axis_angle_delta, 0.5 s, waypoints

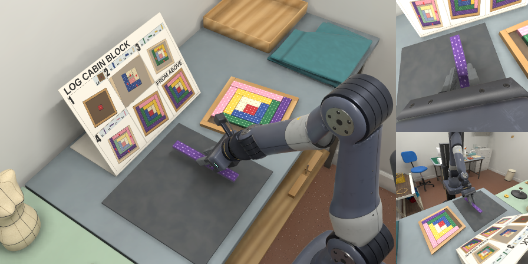R 519 -21 69, 67 7 -74, 12 -99 1, 26. Base. Camera 9 586 1083, 43 -49 -75, -76 -64 -2

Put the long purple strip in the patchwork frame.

position: 0.8 -10.8 1.6; rotation: -0.42 -0.37 0.83 2.6; gripper: 0.0
base: 0.0 0.0 0.0
